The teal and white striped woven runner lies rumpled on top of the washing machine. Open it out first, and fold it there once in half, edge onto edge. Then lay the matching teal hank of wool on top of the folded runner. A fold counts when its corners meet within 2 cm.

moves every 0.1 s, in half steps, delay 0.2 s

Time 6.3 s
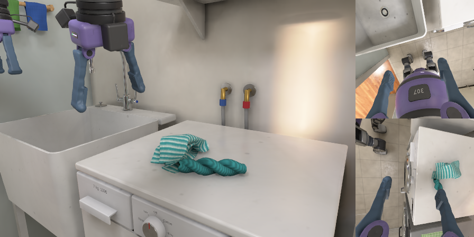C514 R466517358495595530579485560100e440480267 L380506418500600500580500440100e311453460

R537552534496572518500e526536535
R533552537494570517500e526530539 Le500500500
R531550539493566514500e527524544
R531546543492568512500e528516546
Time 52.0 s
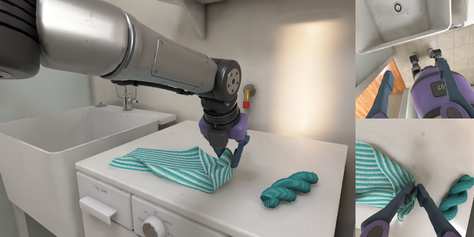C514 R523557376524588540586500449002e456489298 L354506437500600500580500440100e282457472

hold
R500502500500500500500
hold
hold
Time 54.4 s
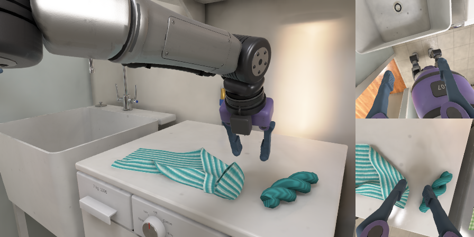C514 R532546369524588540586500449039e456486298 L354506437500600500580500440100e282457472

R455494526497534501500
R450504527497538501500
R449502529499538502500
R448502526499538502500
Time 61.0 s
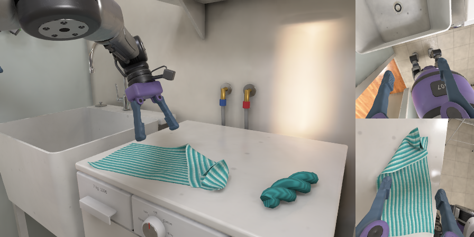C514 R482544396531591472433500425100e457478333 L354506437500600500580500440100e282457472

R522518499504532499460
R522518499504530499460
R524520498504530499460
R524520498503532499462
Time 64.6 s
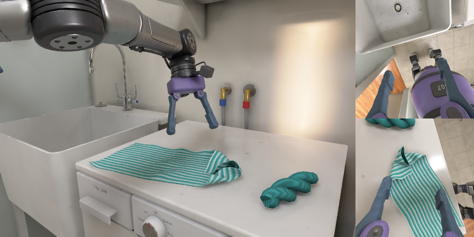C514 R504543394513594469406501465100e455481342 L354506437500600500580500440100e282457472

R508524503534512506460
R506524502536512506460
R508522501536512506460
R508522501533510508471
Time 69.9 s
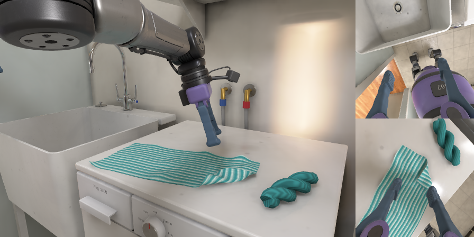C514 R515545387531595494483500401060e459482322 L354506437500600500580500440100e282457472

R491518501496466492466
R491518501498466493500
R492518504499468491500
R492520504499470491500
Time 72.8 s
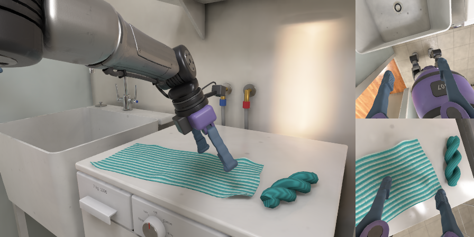C514 R514551375541590514539497408100e456486297 L354506437500600500580500440100e282457472

R468478525505464498500
R461488531504464499500
R454500539504464499500e499496497
R448508543503464499500e501492504
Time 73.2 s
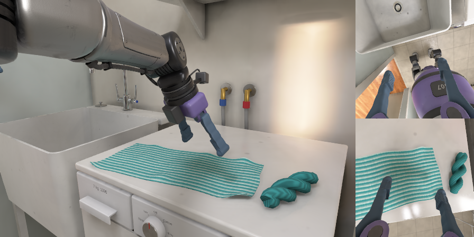C514 R508545379537588528562499421100e454486292 L354506437500600500580500440100e282457472

R446510544503462499500
R446512544503464499500
R451512542503468499500
R470508525503480499500
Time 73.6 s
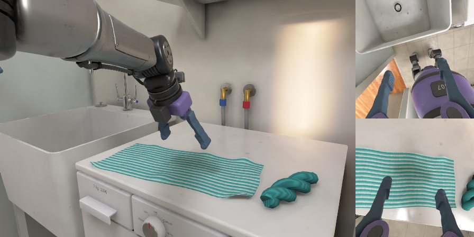C514 R497546389528587539581500442100e455485292 L354506437500600500580500440100e282457472

R491502507
hold
hold
R507524509499502502460
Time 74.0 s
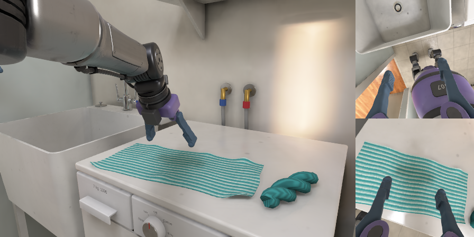C514 R490548395523587545589499455100e455486294 L354506437500600500580500440100e282457472

R514546515500504500460
R513552517500504500460
R512548515500504500460
R509536512500504500477
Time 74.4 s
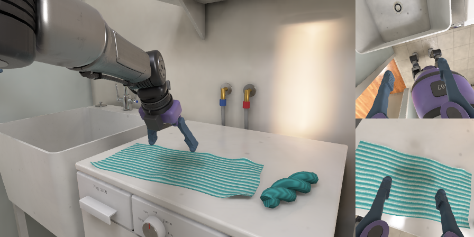C514 R491553396523587544589500454098e456487297 L354506437500600500580500440100e282457472

R504526506
R502522501
R500518500
R500512500
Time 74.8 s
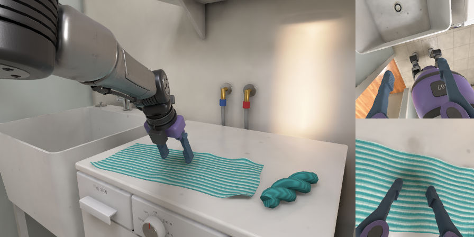C514 R493561399524587544588500452055e457489302 L354506437500600500580500440100e282457472

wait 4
R500504500
hold
hold
R500504500500500500490
R500504500500500500490
R500504500500500500490
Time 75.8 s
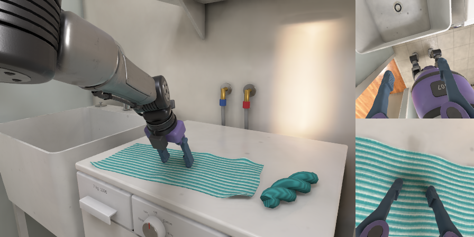C514 R493564399524587544588500452055e457489302 L354506437500600500580500440100e282457472

R500504500500500500490
R500504500500500500490
R500504500499500502490
R500504500499500502490
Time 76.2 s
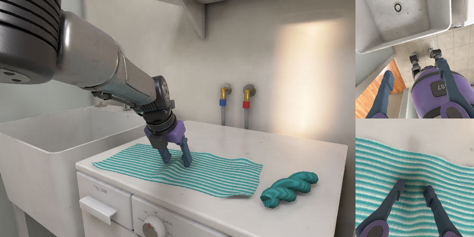C514 R493564399524586544588500452045e457489302 L354506437500600500580500440100e282457472

R498504499500500500490
R498504499500500500490
R501504498500500500490
R500502500500500500490
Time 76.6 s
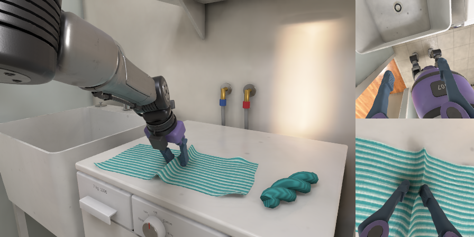C514 R493564399524586544588500452022e457490302 L354506437500600500580500440100e282457472

R500502500500500500492
R500502500500500500494
R500500500
hold
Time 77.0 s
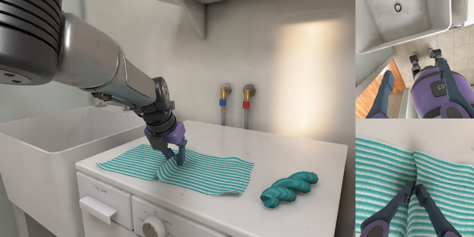C514 R493564399524586544588500452002e457490302 L354506437500600500580500440100e282457472

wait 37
R490470505497502501500
R480438508497504501500
R473416511497506501500e498470495
R470406513497508501500
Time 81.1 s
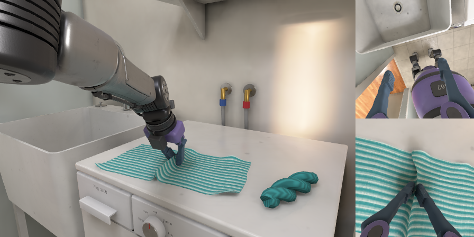C514 R492562399524587543587500451002e457489302 L354506437500600500580500440100e282457472

R467402516497508501500
R461406520497508503500
R449418531
R437430539497504501500
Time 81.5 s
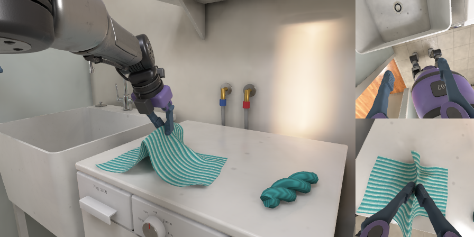C514 R486542402526588541584500446002e457483301 L354506437500600500580500440100e282457472

R431438545497504501500e502464547
R427442548499504502500e499460555
R427442548499504502500e497462556
R427444548e494462559
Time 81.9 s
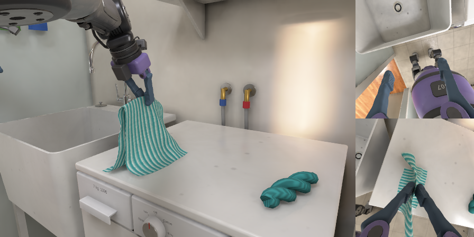C514 R473525410526589538582500443002e457476309 L354506437500600500580500440100e282457472

R425448550500502500500
R422454551498504499500
R418470556
R419488560
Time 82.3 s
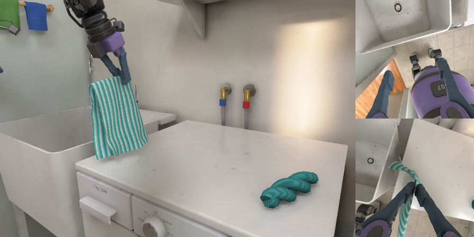C514 R456513421527589537581500441002e456468322 L354506437500600500580500440100e282457472

R427496555e478478568
R440498544e479482554
R466500524e487490529
R489500507501500503500e497498508
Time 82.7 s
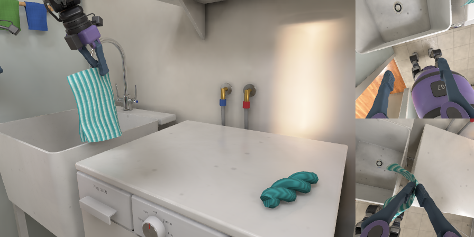C514 R440508432528589536580499440002e452462339 L354506437500600500580500440100e283457472

hold
hold
hold
hold
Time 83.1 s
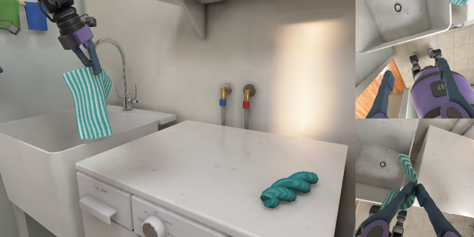C514 R434508437527589536580500440002e450460343 L354506437500600500580500440100e282457472

hold
hold
hold
hold
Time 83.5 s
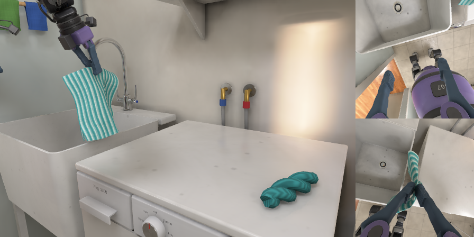C514 R434508437527589536580500440002e450460343 L354506437500600500580500440100e282457472

R502532501
R502568501
R503592499
R506600496
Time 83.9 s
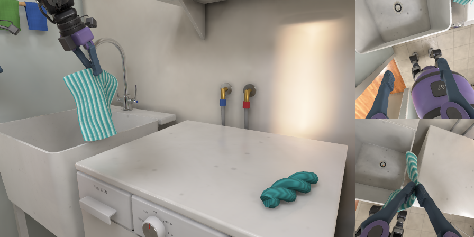C514 R434511437527589536580500440002e451462343 L354506437500600500580500440100e282457472

R506602494
R512598490e509538499
R529580478
R546562467
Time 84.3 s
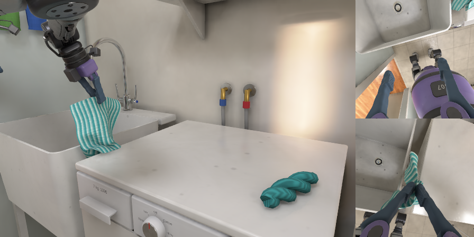C514 R435532436527589536580500440002e453471344 L354506437500600500580500440100e282457472

R555552460
R558546457
R561536454
R564528451e509512444
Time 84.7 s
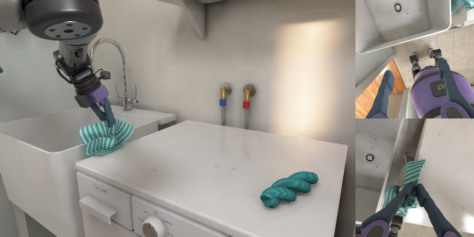C514 R444548430527589536580500440002e456478337 L354506437500600500580500440100e282457472

R569524450e507506439
R568520452e504506442
R570516453
R574512454
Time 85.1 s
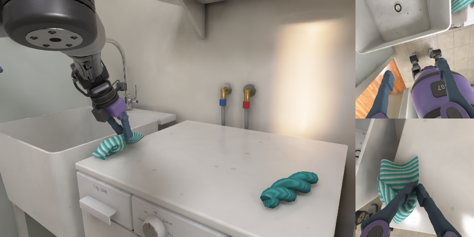C514 R459555419527589537580500440002e459482324 L354506437500600500580500440100e282457472

R574512454
R573510456
R569510457
R564510459
